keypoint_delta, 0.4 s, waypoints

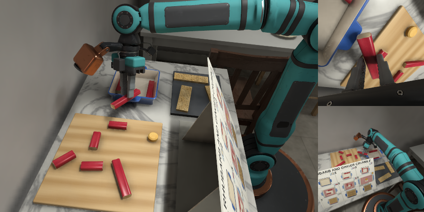R -66 509 583, 0 92 -40, 71 -28 -64, 23. Base. Camera 606, 5 69 72, 100 -7 0

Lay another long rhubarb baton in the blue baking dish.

R524505544479495501443493491 B500500500
